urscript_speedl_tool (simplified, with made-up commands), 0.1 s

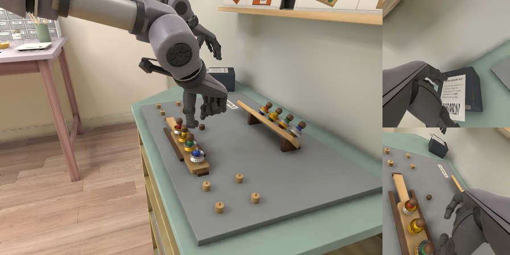R 16 265 551, 0 100 -1, 57 0 82, 16, tips 15 25 108, 23 68 110, 5 44 73, -11 40 65, -27 37 59. L 56 221 1072, 0 100 0, -90 0 -44, 96, tips 15 12 123, 26 -105 124, 5 -106 125, -16 -106 122, -40 -102 103. Base. Camera 351, -1 45 90, 100 2 0

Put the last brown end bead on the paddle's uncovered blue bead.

right: speedl(in_tool([0.112, 0.200, 0.066, 0.01, -0.01, -0.12]), a=5)
right: rq_move(214)
right: set_thumb([0.000, 0.000, 0.000])
right: set_index([0.000, 0.000, 0.000])
right: set_middle([0.000, 0.000, 0.000])
right: set_ring([0.000, 0.000, 0.000])
right: set_little([0.000, 0.000, 0.000])
left: speedl(in_tool([0.000, 0.000, 0.000, 0.00, 0.00, 0.00]), a=5)
left: rq_move(0)
left: set_thumb([0.000, 0.000, 0.000])
left: set_index([0.000, 0.000, 0.000])
left: set_middle([0.000, 0.000, 0.000])
left: set_ring([0.000, 0.000, 0.000])
left: set_little([0.000, 0.000, 0.000])
set_base([0.000, 0.000, 0.00])
